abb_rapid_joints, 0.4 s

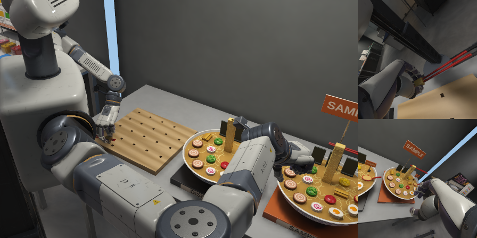R joints 123 72 -124 114 62 -46 51, 580 -328 311, 21 2 -98, 97 9 21, 35, tips 15 22 125, 24 72 125, 7 71 125, -10 40 66, -22 39 60. L joints 78 86 -115 126 109 -64 -118, 240 299 81, 9 -11 -99, 77 64 -1, 15, tips 15 -32 124, 24 -62 126, 6 -63 125, -10 -42 56, -22 -42 51. Torso joints 778. Base. Camera 44 -757 888, 36 74 -56, 91 -42 3
T_ROB_R: MoveAbsJ [123.1,71.6,-124.3,114.2,62.0,-45.7,50.6], vmax, fine, tool0;
T_ROB_R: g_MoveTo 34.8;
T_ROB_R: Set_thumb [15.1,21.5,124.5];
T_ROB_R: Set_index [24.3,71.5,125.3];
T_ROB_R: Set_middle [6.9,71.1,124.8];
T_ROB_R: Set_ring [-10.1,40.3,65.8];
T_ROB_R: Set_little [-21.5,39.4,59.6];
T_ROB_L: MoveAbsJ [77.6,86.1,-114.7,125.7,108.6,-63.9,-117.5], vmax, fine, tool0;
T_ROB_L: g_MoveTo 15.4;
T_ROB_L: Set_thumb [14.6,-32.1,124.2];
T_ROB_L: Set_index [23.5,-62.3,125.7];
T_ROB_L: Set_middle [6.0,-62.7,124.9];
T_ROB_L: Set_ring [-9.9,-42.1,56.2];
T_ROB_L: Set_little [-21.8,-42.0,51.0];
Set_torso [777.7];
Set_base [0.0,0.0,0.0];

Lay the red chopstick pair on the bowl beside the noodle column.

T_ROB_R: MoveAbsJ [123.1,71.5,-124.3,114.1,62.0,-45.7,50.6], vmax, fine, tool0;
T_ROB_R: g_MoveTo 34.9;
T_ROB_R: Set_thumb [15.1,21.3,124.6];
T_ROB_R: Set_index [24.3,70.9,125.3];
T_ROB_R: Set_middle [6.9,70.6,124.9];
T_ROB_R: Set_ring [-10.1,40.2,65.5];
T_ROB_R: Set_little [-21.1,39.5,59.1];
T_ROB_L: MoveAbsJ [81.8,91.0,-108.3,129.9,114.7,-62.6,-100.3], vmax, fine, tool0;
T_ROB_L: g_MoveTo 0.9;
T_ROB_L: Set_thumb [17.1,-54.2,115.7];
T_ROB_L: Set_index [21.6,-49.5,121.5];
T_ROB_L: Set_middle [5.4,-52.3,120.5];
T_ROB_L: Set_ring [-10.4,-41.7,56.8];
T_ROB_L: Set_little [-21.1,-41.2,51.6];
